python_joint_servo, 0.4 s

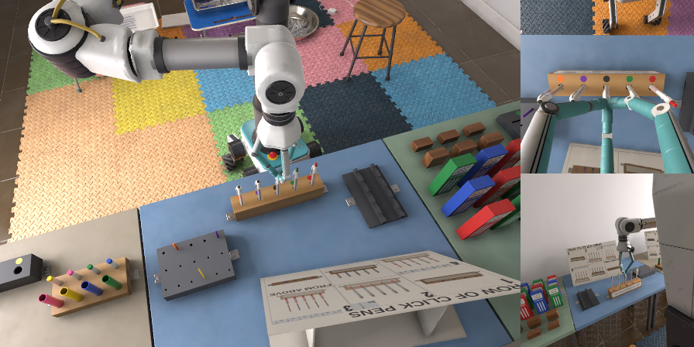R joints 58 55 -76 124 68 -89 14, 464 -217 910, 0 0 -100, 62 79 0, 0, tips 0 -5 200, 4 3 199, -4 2 199. Torso joints 447. Camera 827 -406 1556, -50 20 -84, 43 90 -4
arm.servo_j([1.004, 0.964, -1.323, 2.159, 1.179, -1.555, 0.251])
arm.gripper.move(0.000)
arm.move_thumb(0.000, -0.005, 0.200)
arm.move_index(0.004, 0.003, 0.199)
arm.move_middle(-0.004, 0.002, 0.199)
torso.move(0.447)

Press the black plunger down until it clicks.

arm.servo_j([1.049, 0.979, -1.297, 2.191, 1.240, -1.599, 0.262])
arm.move_thumb(0.000, 0.004, 0.196)
arm.move_index(-0.007, -0.004, 0.194)
arm.move_middle(0.006, -0.003, 0.195)
